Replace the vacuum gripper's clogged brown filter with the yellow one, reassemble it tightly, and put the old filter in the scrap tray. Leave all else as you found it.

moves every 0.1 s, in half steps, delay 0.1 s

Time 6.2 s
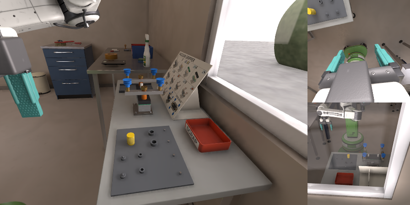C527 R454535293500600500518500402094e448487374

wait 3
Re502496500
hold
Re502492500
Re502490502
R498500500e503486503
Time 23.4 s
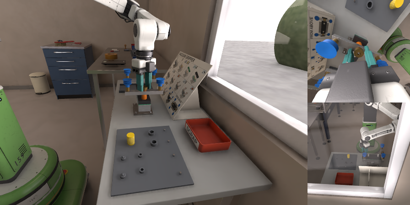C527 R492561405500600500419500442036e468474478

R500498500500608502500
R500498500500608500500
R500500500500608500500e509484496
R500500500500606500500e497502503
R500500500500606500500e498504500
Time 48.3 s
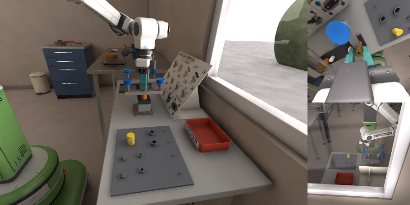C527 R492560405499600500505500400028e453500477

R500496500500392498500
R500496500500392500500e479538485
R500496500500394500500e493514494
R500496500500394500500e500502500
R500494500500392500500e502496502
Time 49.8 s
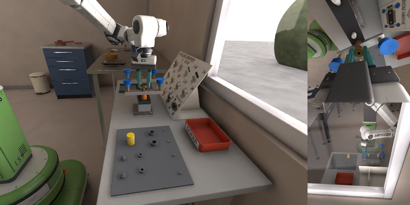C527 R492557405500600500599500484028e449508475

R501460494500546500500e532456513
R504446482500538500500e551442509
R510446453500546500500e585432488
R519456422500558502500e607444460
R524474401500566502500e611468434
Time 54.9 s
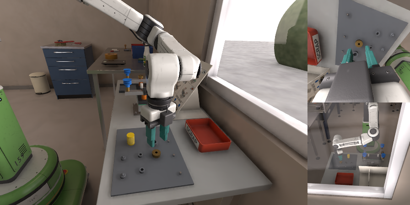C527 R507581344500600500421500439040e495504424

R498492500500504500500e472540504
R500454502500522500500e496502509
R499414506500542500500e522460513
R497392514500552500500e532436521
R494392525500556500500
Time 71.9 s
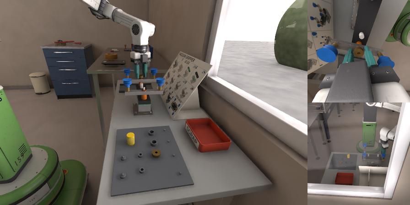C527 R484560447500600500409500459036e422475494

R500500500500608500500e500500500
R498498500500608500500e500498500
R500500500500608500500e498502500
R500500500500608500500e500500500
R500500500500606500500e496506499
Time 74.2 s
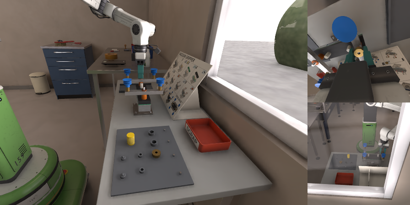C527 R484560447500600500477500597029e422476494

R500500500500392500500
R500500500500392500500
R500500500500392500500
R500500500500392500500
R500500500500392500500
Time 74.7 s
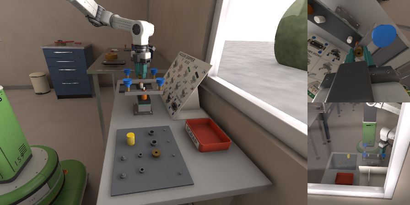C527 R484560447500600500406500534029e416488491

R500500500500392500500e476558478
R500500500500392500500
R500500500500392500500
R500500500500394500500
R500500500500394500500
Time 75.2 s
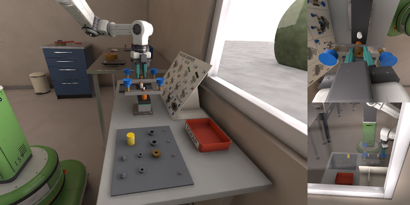C527 R484560447500600500419500441029e411502485

R500500500500392498500
R500500500500392498500e490532479
R500500500500392500500e497508495
R500500500500392500500e498500500
R500500500500392500500e498502498
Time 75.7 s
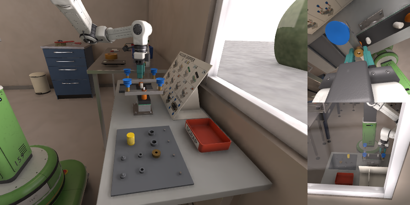C527 R484560447500600500504500400029e409509480

R500500500500392500500e498504498
R500500500500392500500e498506498
R500500500500392500500e498504498
R500500500500392500500e500496502
R500500500500392500500e501494504
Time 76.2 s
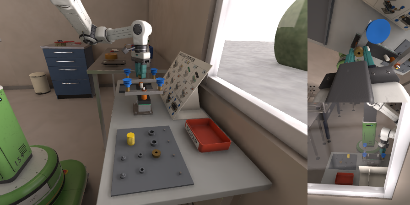C527 R484560447500600500585500448029e409510480

R500500500500392500500e500500500
R500500500502392500500e500502500
R500500500500392500500e500498502
R500500500500394500500e498514491
R498500500500400500510
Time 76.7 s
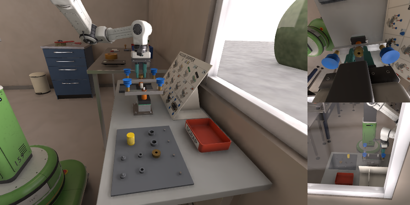C527 R484560447500600500591500542029e409511480

R498500500500436500507
R498500500500474500500
R498500500500496500500
R500500500
hold
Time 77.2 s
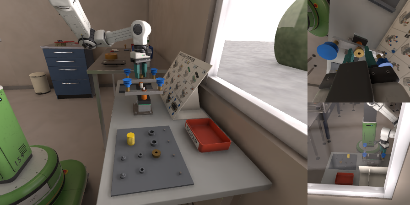C527 R484560447500600500575500566036e408515476

R500500500500508500500
R500498500500544500500e505470522
R500498500500584500500
R500498500500604500500
R500500498500606500500e515442536
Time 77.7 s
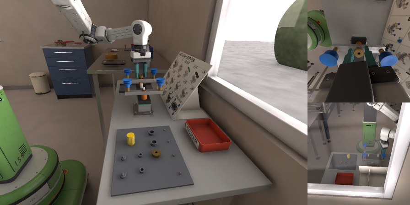C527 R484560447500600500598500522036e409507482

R500500500500606500500
R500500500500608500500
R500500500500608500500e519444527
R500498500500608502500
R500498500500608502500
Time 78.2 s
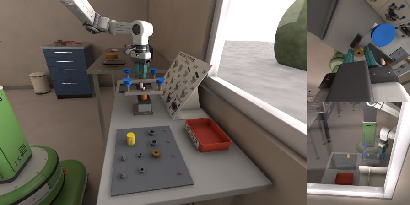C527 R484560447500600500572500431036e414492490

R500498500500606500500
R498500500500606500500e517450516
R498500500500608500500
R500500500500608500500
R500498500500608500500
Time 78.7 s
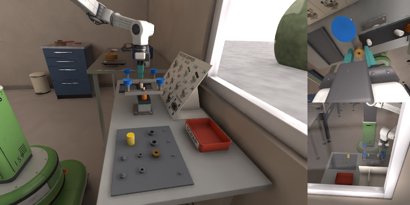C527 R484560447500600500483500401036e419480493

R500498500500608500500
R500500498500608502500e511480505
R500500500500608502500
R500500500500606500500e498504500
R500498500500606500500e498502500
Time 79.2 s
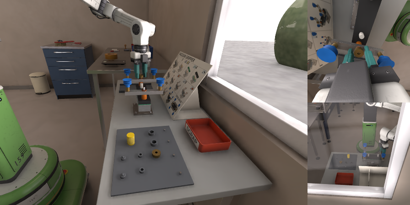C527 R484560447500600500409500459036e422474494

R500498498500608500500e494510499
R500498500500608500500
R498500500500608500500e496506499
R500500500500608500500e500500500
R500500500500608500500e496506499
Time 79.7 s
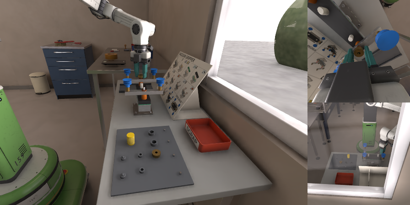C527 R484560447500600500415500553036e422475494

R500498502500608500500e502494500
R498500500500608500500e500498500
R500500500500608500500e502496500
R500500498500600500500e502502498
R500500500500564500500
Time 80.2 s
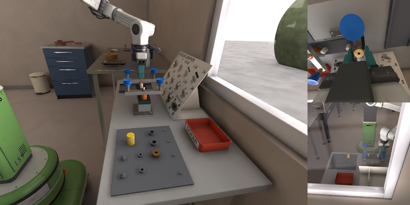C527 R484560447500600500496500600036e422474494

hold
hold
R500498498500500500464
hold
hold
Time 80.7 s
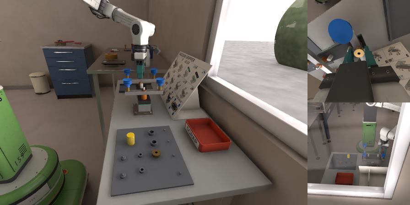C527 R484560447500600500507500600036e423474494

hold
hold
hold
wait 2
R500500500500456500500
R500500500500412500500
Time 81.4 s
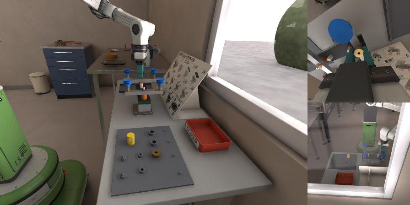C527 R484560447500600500495500600029e422475494

R500500500500394500500
R500500500500392500500
R500500500500392500500
R500500500500392500500
R500500500500392500500
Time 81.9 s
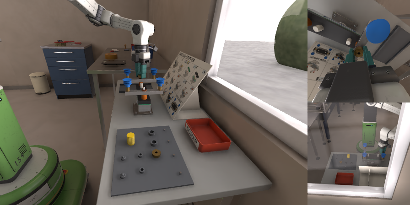C527 R484560447500600500415500552029e416487491

R500500500500392500500
R500500500500392498500
R500500500500392498500
R500500500500392500500
R500500500500392500500
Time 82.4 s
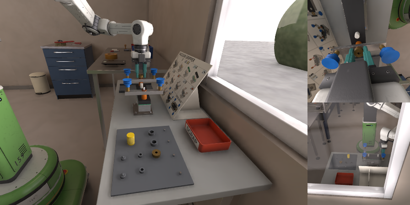C527 R484560447500600500409500458029e411500486

R500500500500392498500e481562463
R500500500500392498500e488546471
R500500500500392498500e493522486
R500500500500394498500e497504497
R500500500500394500500e500496502
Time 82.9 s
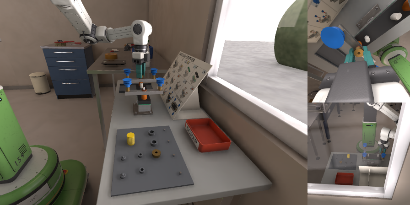C527 R484560447500600500484500401029e409510480

R500500500500392500500e501494504
R500500500502392500500e502498502
R500500500502392500500e500502500
R500500500500392500500e498504498
R500500500500392500500e499506496
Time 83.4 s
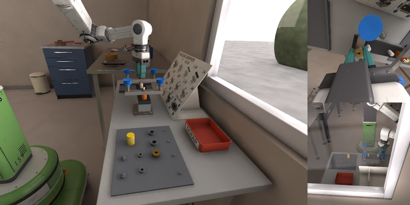C527 R484560447500600500573500432029e409509480

R500500500502392500500e498504498
R500500500500392500500e500496502
R500500500500392500500e501494504
R500500500502392500500e502500502
R500500500500392500500e500504498
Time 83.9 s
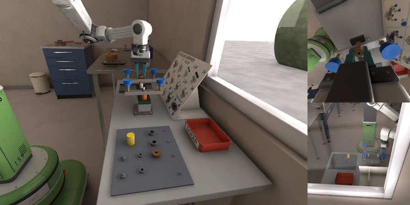C527 R484560447500600500597500524029e409509480

R500500500500400500510
R498500500500436500507e495520485
R498500500500474500500
hold
R500500500500508500500
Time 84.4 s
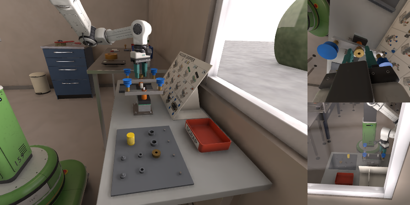C527 R484560447500600500575500567036e408512478

R500498500500546500500
R500498500500584500500
R500500498500604500500e514442538
R500500500500608500500
R500498500500608500500
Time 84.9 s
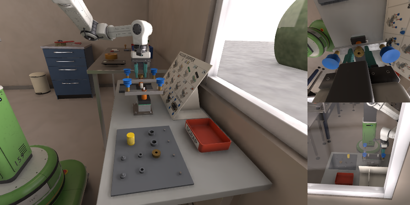C527 R484560447500600500600500502036e411502485

R500498500500606500500
R500500500500606500500e519444525
R500500500500608500500
R500500500500608502500
R500498500500608502500
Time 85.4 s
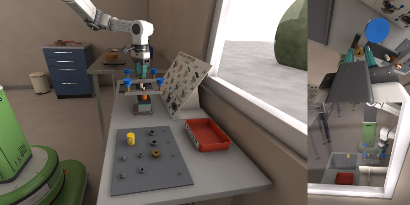C527 R484560447500600500557500418036e416488491

R500498500500608500500e519450514
R498500500500608500500
R500500500500606500500
R500500500500606500500
R498498500500608500500e514474503
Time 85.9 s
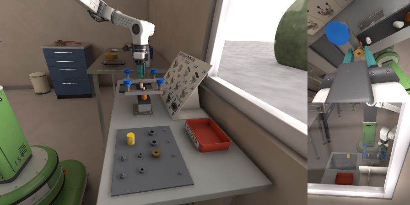C527 R484560447500600500464500407036e421476494

R500498500500608500500e506488501
R500500500500608500500e502500498
R500500500500608502500e502500500
R500498500500608500500e498502500
R500498500500600500500e500504498
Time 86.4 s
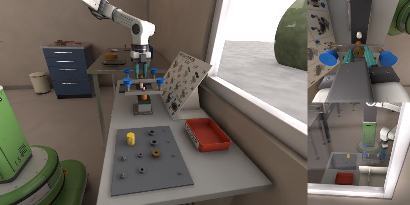C527 R484560447500600500402500478036e422475494

R498500498500564500500
hold
R500500500500504500500
R500498500500500500464
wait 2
R500500500
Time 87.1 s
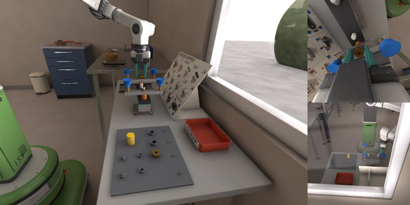C527 R484560447500600500400500507036e422475494

hold
hold
hold
hold
R500500500500456500500
R500500500500412500500
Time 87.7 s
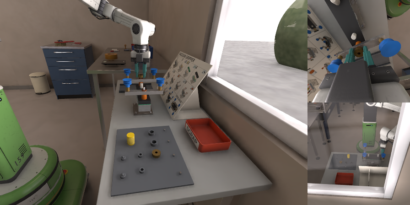C527 R484560447500600500400500503029e421476494

R500500500500394500500
R500500500500392500500
R500500500500392500500
R500500500500392500500e481544486
R498500500500392500500
